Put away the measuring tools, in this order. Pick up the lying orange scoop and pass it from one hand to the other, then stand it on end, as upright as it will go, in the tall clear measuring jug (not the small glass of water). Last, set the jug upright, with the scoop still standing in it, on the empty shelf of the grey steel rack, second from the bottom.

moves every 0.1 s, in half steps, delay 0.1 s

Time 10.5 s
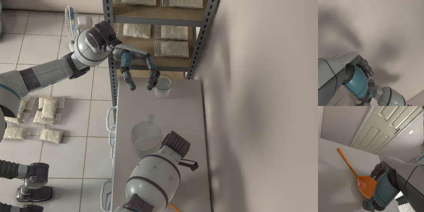C562 R518812323490599508441500419068t522513653i530600655m506602655e479724255 L506727389518510402402505483036t522470653i530414655m506414654e426826471

Rt501517499i500492499m500494499
Rt501517499i500490499
Rt501517498i500489499m500492499
hold
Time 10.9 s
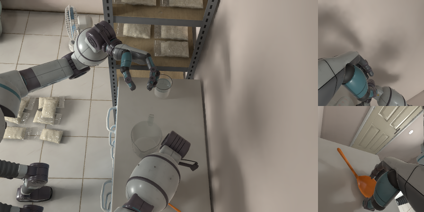C562 R518812323490599508441500419065t522515653i530599654m506601655e479724255 L506727389518510402402505483036t522470653i530414655m506414654e426826471

hold
Rt500517498
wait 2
R500488500
R500472500
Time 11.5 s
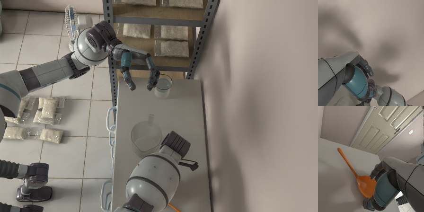C562 R518812323490599508441500419065t522515653i530599654m506601655e479724255 L506727389518510402402505483036t522470653i530414655m506414654e426826471

R500442500500498498500
R500424500502494494500
R500422504505486486500e475446485
R498440506505478478500
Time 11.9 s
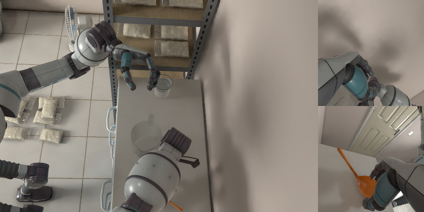C562 R518800323493599509444503417065t522515653i530599654m506601655e475716253 L506727389518510402402505483036t522470653i530414655m506414654e426826471

R496454508507472474500
R496460506507470474500
R498460506507470474500
R498460508507472474500
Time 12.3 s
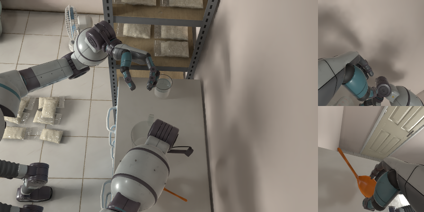C562 R518792325506599513459514410065t522515653i530599654m506601655e471710249 L506727389518510402402505483036t522470653i530414655m506414654e426826471

R497462510507472474500
R495464512508472472500
R495466512508472472500e470472468
R495466514508472472500e472476466
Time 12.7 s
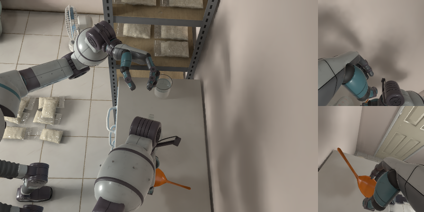C562 R518784327520596520482524405065t522515653i530599654m506601655e466704243 L506727389518510402402505483036t522470653i530414655m506414654e426826471

R495466516507472474500e482498463
R493468518507472474500e490518455
R495472518507472474500e492522460
R495472520508472472500e492520462
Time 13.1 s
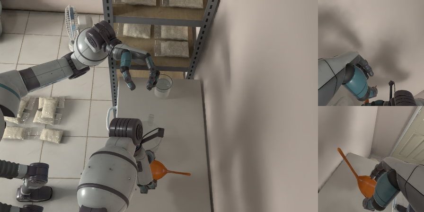C562 R518777330532590530506530405065t522515653i530599654m506601655e462703236 L506727389518510402402505483036t522470653i530414655m506414654e426826471

R493472526508472472500e498530462
R490474528508472472500e506544466
R492476530508472472500e508548466
R492478530510472472500e501536474
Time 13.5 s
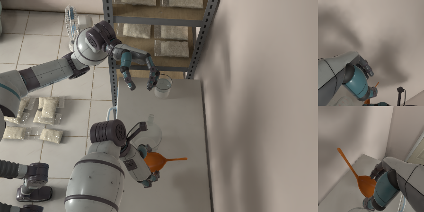C562 R517771336541581541530531410065t522515653i530599654m506601655e462709229 L506727389518510402402505483036t522470653i530414655m506414654e426826471

R490480533508472472500e495516478
R488480537508472472500
R486480543508472472500
R485484547508472472500
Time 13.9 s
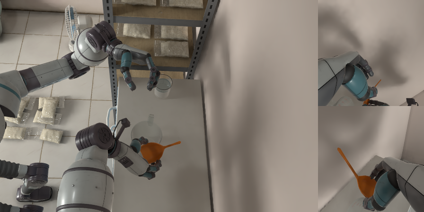C562 R515766343546571554553527419065t522515653i530599654m506601655e462713225 L506727389518510402402505483036t522470653i530414655m506414654e426826471

R485488551508472470500
R483490557508474470500e510510505
R480494563510474470500e515514517
R478496569508474472500e521516521
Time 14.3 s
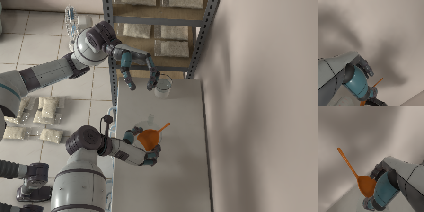C562 R512762354547559565571518432065t522515653i530599654m506601655e463716225 L506727389518510402402505483036t522470653i530414655m506414654e426826471

R476500571507474474500e525520527
R478500567507478476500e526520534
R483504553505484480500e522516529
R490504535505490488500e515510521
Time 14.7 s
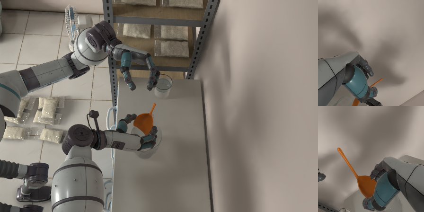C562 R507761368545548576584506446065t522515653i530599654m506601655e467718231 L506727389518510402402505483036t522470653i530414655m506414654e426826471

R495502516502494494500e506504508
Re502506500
hold
R500500500
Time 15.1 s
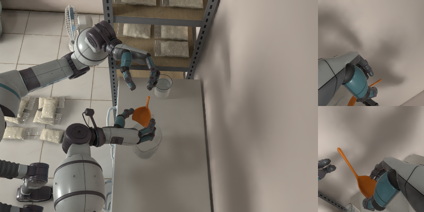C562 R506762373543544579587502451065t522515653i530599654m506601655e469720233 L506727389518510402402505483036t522470653i530414655m506414654e426826471

hold
L502500494502500500500t500497500i500503500m500504500
L509498484504500502500t500495500i500505500m500505500
Rt502517498i499490499 L518498467506500504500m500505500
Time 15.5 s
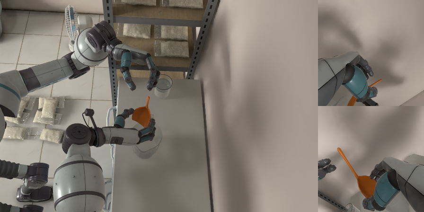C562 R506762373543544579587502451065t522515653i530599654m506601655e469720233 L506727389518510402402505483034t522470653i530414655m506415655e426826471

L529498450506498506500t500496500i500505500m500505500
L529500446506498506500t500496500i500504500m500503500
L519500455t500498500i500502500m500501500
L508502472t499500500i500501500m500501500
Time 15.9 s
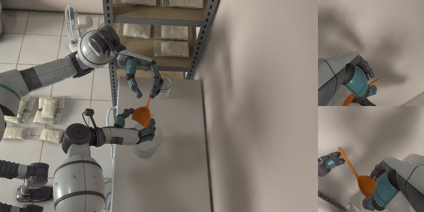C562 R506762373543544579587502451065t523515653i529599654m506601655e469720233 L511727380518514403402502483022t522464653i530421655m506421655e433821469

Lt499500500i500501500
L500500498t500496499i500503499m500502499
Rt500517498 Lt500499500i500501500m499500500
Lt500498500i500503500m500503500
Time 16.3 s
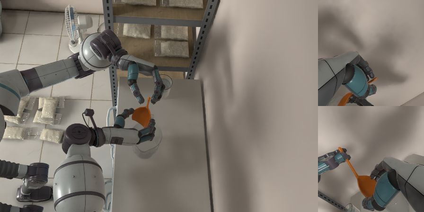C562 R506762373543544579587502451065t523515653i529599654m506601655e469720233 L512727376518515403402502482018t522462653i530423654m506423654e435820467

Lt500497500i500503500m500504500
Lt500496500i500504500m500505500
Lt500496500i500504500m500505500
Lt500497500i500504500m500505500
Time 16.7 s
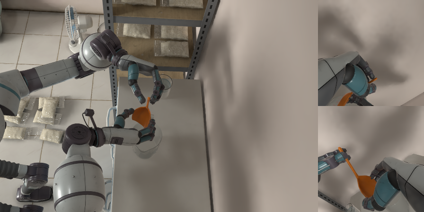C562 R506762373543544579587502451065t522515653i529599654m506601655e469720233 L512727376518515403402502482012t522459653i530426654m506426654e435820467

Lt500496500i500504500m500501500
Lt500501500i500505500m500499500
Lt500499500i500501500m500502500
Lt500495499i500502499m500503499
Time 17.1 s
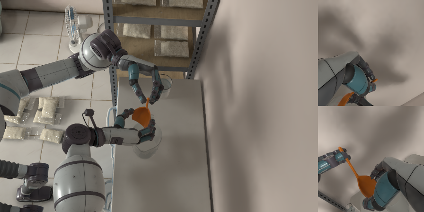C562 R506762373543544579587502451065t522515653i529599654m506601655e469720233 L512727376518515403402502482008t522457653i530430655m506428655e435820467

Lt501491497i500503498m500504498
Lt501490497i500505498
Rt500517498i500490499 Li500506498m500505498
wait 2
Rt500509500i500495500m500496500 Lm501504499
Rt501500500i499500500m500499500
Rt500499500i500501500m500501500
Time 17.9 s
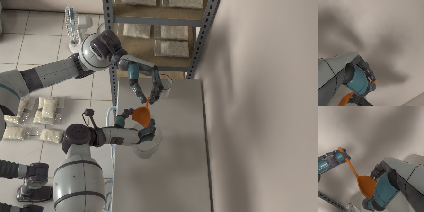C562 R506762373543544579587502451066t522514653i529599655m506601655e469720233 L512727376518515403402502482005t522456653i530431654m506430655e435820467

hold
Rt499500500i500501500m500501500
Rt500499500i500501500m500501500
Rt500496500i500506500m500505500
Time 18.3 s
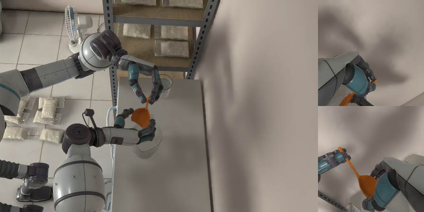C562 R506762373543544579587502451068t522513653i529600654m506602655e469720233 L512727376518515403402502482005t522456653i530431654m506430655e435820468

Rt500494500i500509500m500507500
hold
hold
hold
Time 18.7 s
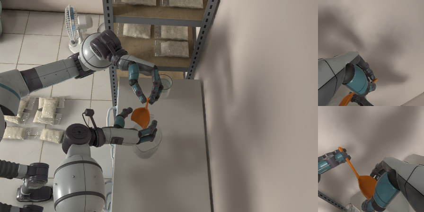C562 R506762373543544579587502451082t522507653i529609654m505609655e469720233 L512727376518515403402502482005t522456653i530430654m506430655e435820468

hold
R498498496t500498500i500502500m500503499
R495494488t500496500i500504500m500504499
R486486471
R477478453498500502500e467484452
R472480432494500506500e452480433 L498500496502500498500
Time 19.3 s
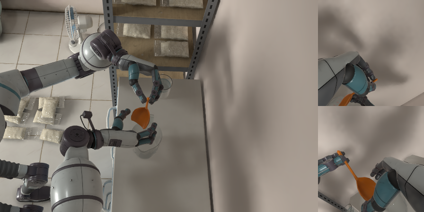C562 R504760369543544579587502451089t522504653i529613655m505613654e468720230 L512728377518515403402502482005t522456653i530430654m506430655e435820467

R477488415487502511500e440482421 L497498490504502496500
R483504403481504519500e445512413 L493498482508504492500
R490512399475504523500e445518415 L490500469513506487500
R493516405475502523500e450526425 L484504459517508481500
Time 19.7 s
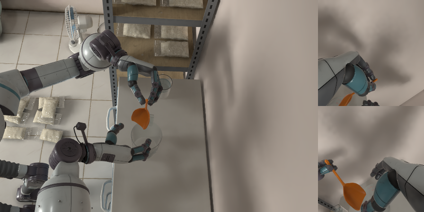C562 R499760349540557572585506448089t522503653i529613655m505613654e455719211 L510727373517519403401508485005t522456653i530430654m506430655e437819467

R495512416477502521500e458528436 L481506451521510477500
R494512434483502517500e467524452 L477508449523510475500
R496508456487502511500 L479516445523512475500
R497504478 L479522449521512475500
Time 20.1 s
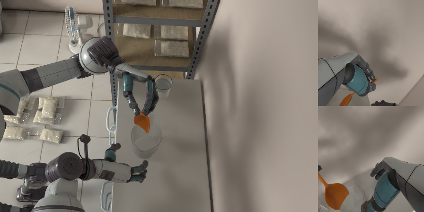C562 R498762336534569564584509446089t522503653i529613654m505613654e448724202 L507729364515530406403524493005t522456653i530430654m506430655e439818466

R500500492496500502500 L480524455519510479500
R500500500 L486520465517506483500
L489514475511506489500
L495508488506504494500
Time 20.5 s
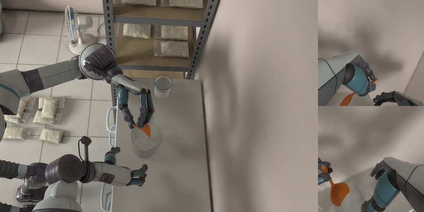C562 R498762334533571562584509446089t522503653i529613654m505613654e447723201 L503734355514541410408538503005t522456653i530430654m506430655e441818464

R500500500 L498504496502502498500
hold
hold
L500510500500500498500
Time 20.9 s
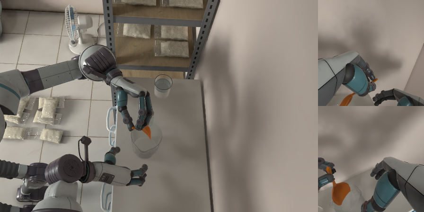C562 R498763334533571562584509446089t522503653i529613654m505613654e447723201 L503735355513541410408539504005t522456653i530430654m506430655e441818464

L500526502500500496500
L500552506500500494500
L502576508500500492500
L502596504498500494500
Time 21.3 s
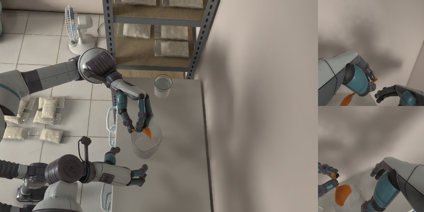C562 R498763334533571562584509446089t522503653i529613654m505613654e447723201 L503742356515541410409542504005t522456653i530430654m506430655e437822465

L498604500
L498602496e426566494
L496590496e434554492
L496568494
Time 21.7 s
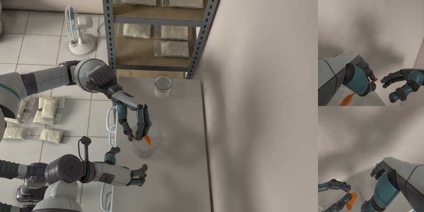C562 R498762334533571562584509446089t522503653i529613654m505613654e447724200 L503762356516540410410544504005t522456653i530430654m506430655e421835465

L496546496
L496532496
L496524496
L498514498
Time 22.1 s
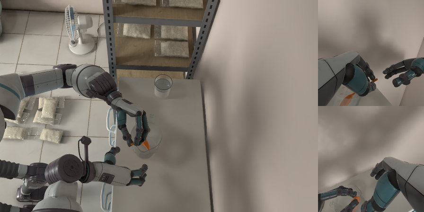C562 R498762334533571562584509446089t522503653i529613654m505613654e447723201 L502771355516541410410544504005t522456653i530430654m506430655e413842464

hold
L500500500
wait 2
L500500500t500494499i500500499
Lt497511503i500475502m499487502
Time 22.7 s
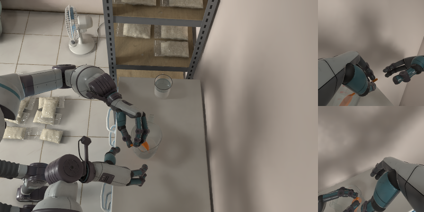C562 R498763334533571562584509446089t522503653i529613654m505613654e447723201 L502772354515541410410543504005t522456653i530430654m506430655e412842464

Lt502545501i502438494m499452500
Lt500577485i500422480m499429490
Lt499564482i499439474m501429475
Lt499544477i499469481m501456477
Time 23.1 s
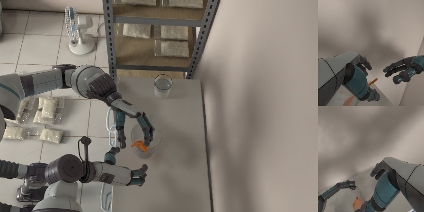C562 R498762334533571562584509446089t522503653i529613654m505613654e447723201 L502772354515541410410543504101t523499654i531371649m505384655e412842464

Lm501481486
Lm500494495
Lt501502497
Lt500501498
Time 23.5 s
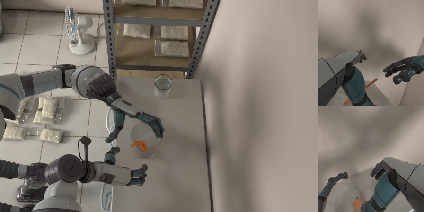C562 R498763334533571562584509446089t522503653i529613654m505613654e447723201 L502772354515541410410543504119t522543631i530340631m506340632e412842464

hold
L502500502t500497502i500503503m500503503
L506502508500502504500t500494506i500507506m500506506
L513504519501504512500t500491509i500510509m500509509
L524508533503508520500t500489509i500510509m500511509
L533512548503512526500t500488508i500511509m500511509
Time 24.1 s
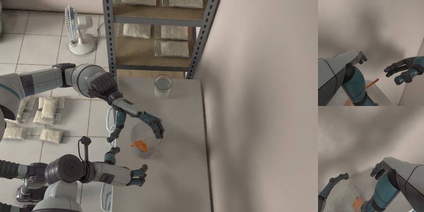C562 R498762334533571562584509446089t522503653i529613654m505613654e447723201 L503773356513541410409540505119t521538636i530347637m506346638e412841466

L539514558502514530500t500491506i500511508m500511508
L541514562502514534500i500511508m500511508
L543514562504514534500t500497502i500511507m500511507
L537524552504514532500t500498501i500509505m500507504
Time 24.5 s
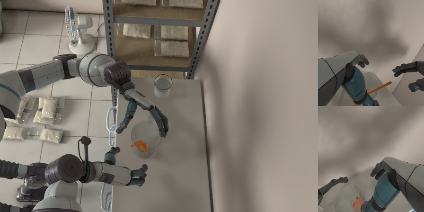C562 R498762334533571562584509446089t522503653i529613654m505613654e447723201 L509775367496543410403521514119t521526645i530360648m506360649e415831473

L530542536502512528500t500497502m500505503
L518558509503508520500t500494503i500503502m500504502
L505560482501504510500t500491505
L494548466t500497501m500501500
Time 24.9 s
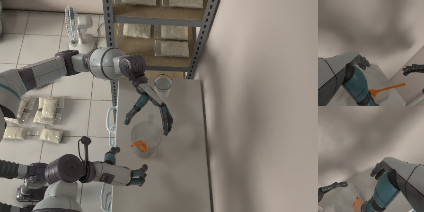C562 R498763334533571562584509446089t522503653i529613654m505613654e447723201 L514783374480542412403502523119t521521648i530369653m506368654e418828474

L492530463t500491502i500507502m500504500
L493514476t500485503i500513504m500507501
L497506488t500483503i500513503m500508501
Lt500503500i500494498m500496500
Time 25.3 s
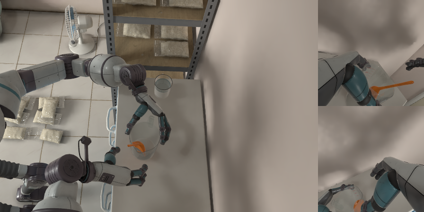C562 R498762334533571562584509446089t522503653i529613654m505613654e447723201 L513790368479542412403500523116t521511651i530375655m506373655e417831472

Lt500504500
Lt500508498i500497499m500503499
Li500498499m500504500
Lm500504500
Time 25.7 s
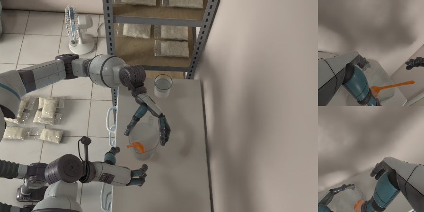C562 R498763334533571562584509446089t522503653i529613654m505613654e447723201 L513790368479543412403500523119t522514651i530371654m506372655e417832472

Li500497499m500504500
Lm500505500
Lm500505500
Lm500505500
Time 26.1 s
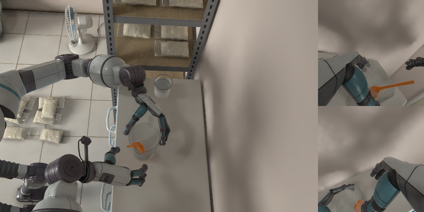C562 R498762334533571562584509446089t522503653i529613654m505613654e447723201 L513790368479543412403501523119t522518650i530368653m506379654e417832472

Lm500505500
Lt500496501i500502500m500501500
Lt500487503i500508502m500502500
Lt500479505i499513504m500505500
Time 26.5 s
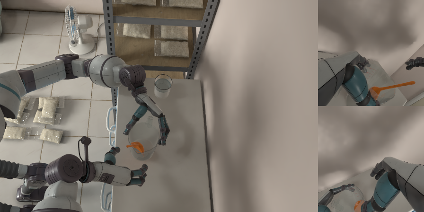C562 R498763334533571562584509446089t522503653i529613654m505613654e447723201 L513790368479543412403501523119t522517650i530369653m506384654e417832472

Lt500477505i499514504m500507500
Lt500481503m500509500
Lt500475504i500516502m500517499
hold
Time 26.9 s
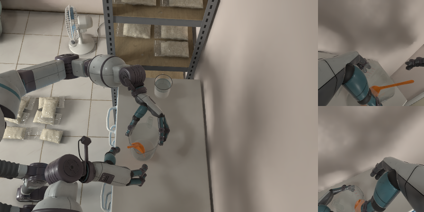C562 R498762334533571562584509446089t522503653i529613654m505613654e447723201 L513790368479542412403501523107t522509653i529380656m506384655e417832472

Li500514502
Lt499473504i500511502
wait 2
L500494500
L500488500
L500476500
L500468500
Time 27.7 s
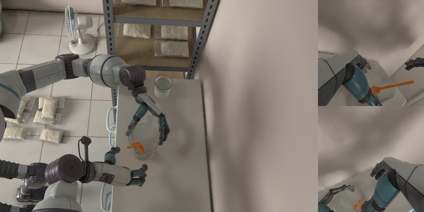C562 R498763334533571562584509446089t522503653i529613654m505613654e447723201 L513789368479543412403501523107t521509653i529380656m506384655e417831472

L500468500
L500476500
hold
hold
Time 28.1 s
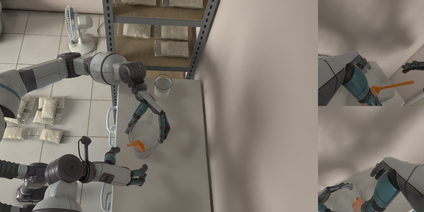C562 R498762334533571562584509446089t522503653i529613654m505613654e447723201 L513783368479543412403501523107t521509653i529380656m506384655e420828472

hold
L492496506
L481496513500498502500
L464494528500496502500
